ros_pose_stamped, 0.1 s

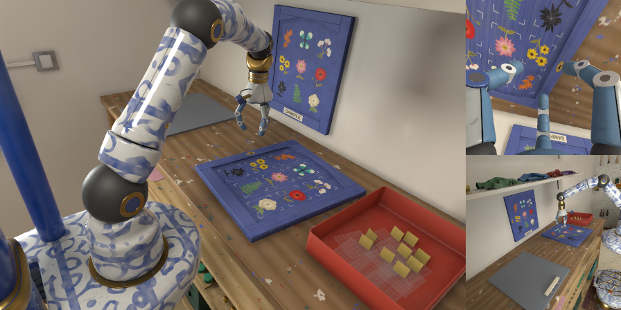R 550 187 160, 0 -4 -100, 24 97 -4, 60, tips 0 -39 147, 32 19 147, -33 19 146. Base. Camera -29 -462 593, 51 68 -53, 81 -59 3
pose: {position: {x: 0.5504, y: 0.1869, z: 0.1599}, orientation: {x: 0.120, y: 0.992, z: -0.021, w: 0.002}}
gripper: {position: 0.0601}
thumb: {thumb_x: 0.0000, thumb_y: -0.0391, thumb_z: 0.1466}
index: {index_x: 0.0324, index_y: 0.0188, index_z: 0.1468}
middle: {middle_x: -0.0326, middle_y: 0.0188, middle_z: 0.1465}
base: {forward: 0.0000, left: 0.0000, turn_left: 0.000}

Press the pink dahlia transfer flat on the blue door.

pose: {position: {x: 0.5075, y: 0.1816, z: 0.1910}, orientation: {x: 0.159, y: 0.987, z: -0.004, w: -0.002}}
gripper: {position: 0.0702}
thumb: {thumb_x: 0.0000, thumb_y: -0.0431, thumb_z: 0.1465}
index: {index_x: 0.0372, index_y: 0.0219, index_z: 0.1466}
middle: {middle_x: -0.0372, middle_y: 0.0218, middle_z: 0.1463}
